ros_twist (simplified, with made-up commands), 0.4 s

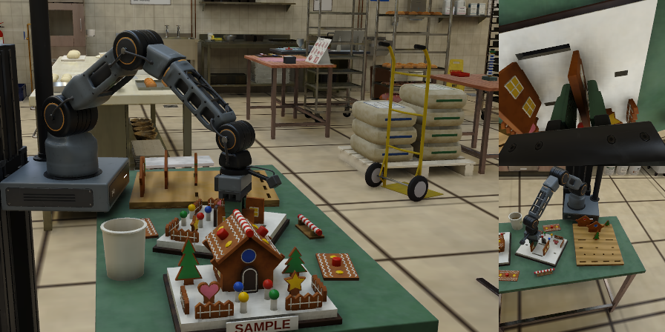R 521 -281 77, 1 0 -100, -28 -96 0, 19. Base. Camera 551 -1713 559, 0 97 -25, 100 0 1

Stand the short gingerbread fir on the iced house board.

twist: {linear: {x: 0.000, y: 0.000, z: 0.032}, angular: {x: 0.00, y: 0.00, z: 0.00}}
gripper: {position: 0.019}
cmd_vel: {linear: {x: 0.000, y: 0.000}, angular: {z: 0.000}}
